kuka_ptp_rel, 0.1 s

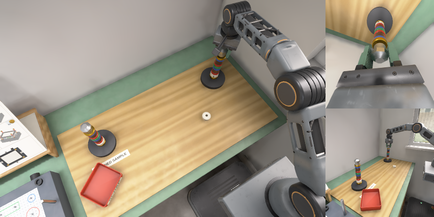R joints 12 51 53 0 76 42, 646 -128 1026, 0 0 -100, 81 59 0, 39. Torso joints 524. Base. Camera 264 374 1717, 37 -20 -91, -50 -86 -1

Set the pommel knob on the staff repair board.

PTP_REL {A1 0.00, A2 -0.01, A3 0.01, A4 0.03, A5 0.01, A6 -11.83}
GRIP(32.7)
